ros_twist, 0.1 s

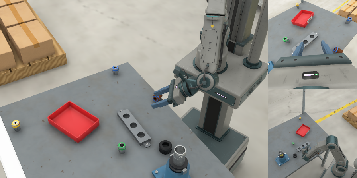R 488 4 129, 42 -71 -57, -86 -51 -1, 62. Base. Camera 1307 595 1096, -56 -48 -67, -65 76 0

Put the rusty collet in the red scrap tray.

twist: {linear: {x: -0.195, y: -0.069, z: -0.112}, angular: {x: 0.02, y: 0.01, z: -0.86}}
gripper: {position: 0.062}
cmd_vel: {linear: {x: 0.000, y: 0.000}, angular: {z: 0.00}}
